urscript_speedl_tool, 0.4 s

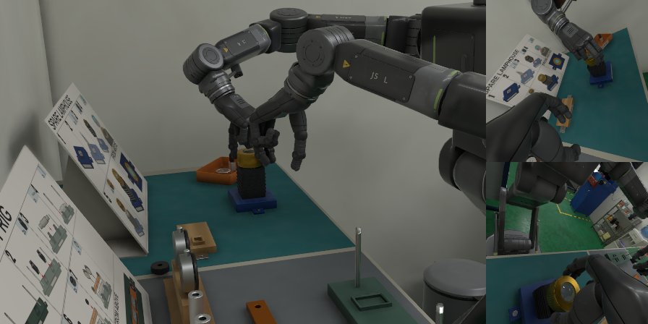R 1 360 1246, -1 100 0, 83 0 -55, 62, tips 15 8 125, 24 85 126, 6 85 126, -10 42 59, -22 40 53. L 56 297 992, 0 100 0, 73 0 -68, 43, tips 15 -17 124, 23 -76 125, 6 -76 125, -10 -40 66, -22 -40 60. Base. Camera 471, -1 29 96, 100 4 0

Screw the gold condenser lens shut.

speedl(in_tool([-0.002, 0.000, 0.000, 0.00, 0.00, -2.04]), a=5) # right
rq_move(91) # right
set_thumb([0.000, 0.002, 0.000]) # right
set_index([0.000, -0.003, 0.000]) # right
set_middle([0.000, 0.000, 0.000]) # right
set_ring([0.000, -0.001, 0.008]) # right
set_little([-0.001, -0.001, 0.007]) # right
speedl(in_tool([-0.002, 0.001, 0.001, 0.00, 0.00, 0.00]), a=5) # left
rq_move(141) # left
set_thumb([0.000, 0.000, 0.000]) # left
set_index([0.000, 0.000, 0.000]) # left
set_middle([0.000, 0.000, 0.000]) # left
set_ring([0.000, 0.000, 0.000]) # left
set_little([0.000, 0.000, 0.000]) # left
set_base([0.000, 0.000, 0.000])
